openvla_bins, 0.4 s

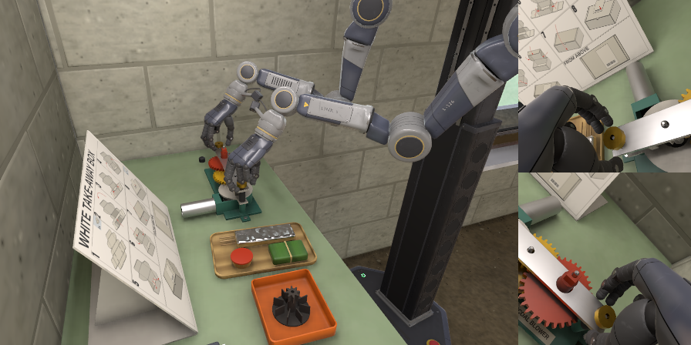R -124 -91 1130, 0 86 51, -85 27 -46, 38, tips 14 20 125, 23 72 125, 6 73 125, -10 40 66, -21 39 58. L -41 29 927, 0 86 51, 85 -27 46, 37, tips 15 -20 124, 24 -73 125, 7 -72 125, -10 -41 65, -22 -40 58. Base. Camera 601, 1 -86 -51

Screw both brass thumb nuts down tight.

133 119 142 128 127 128 101 128 128 128 128 128 128 128 128 128 128 128 128 128 128 128 133 119 142 128 126 129 100 128 128 128 128 128 128 128 128 128 128 129 129 128 129 129 128 128 129
